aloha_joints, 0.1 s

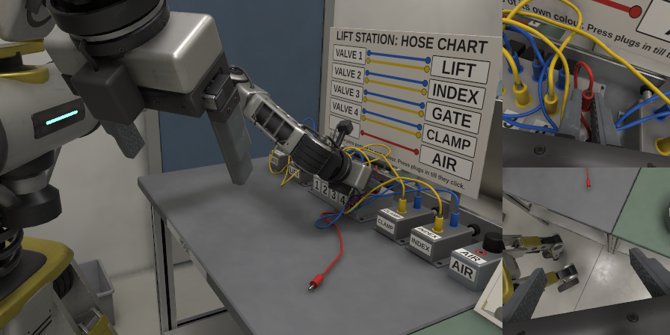R joints 134 69 -100 111 133 -85 -24, 357 -206 317, 10 51 -85, 96 -28 -5, 100. L joints 83 55 -103 99 21 -83 -73, 567 399 70, 61 62 -49, 71 -70 1, 12. Torso joints 387. Base. Camera 482 -550 431, -18 93 -33, 98 19 0
[1.441, 0.952, -1.794, 1.727, 0.365, -1.440, -1.280, 0.11, 2.339, 1.196, -1.751, 1.943, 2.326, -1.484, -0.412, 0.91, 0.387, 0.000, 0.000, 0.000]

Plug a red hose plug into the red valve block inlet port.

[1.419, 0.942, -1.799, 1.699, 0.382, -1.405, -1.278, 0.00, 2.336, 1.184, -1.752, 1.933, 2.326, -1.483, -0.413, 0.91, 0.386, 0.000, 0.000, 0.000]
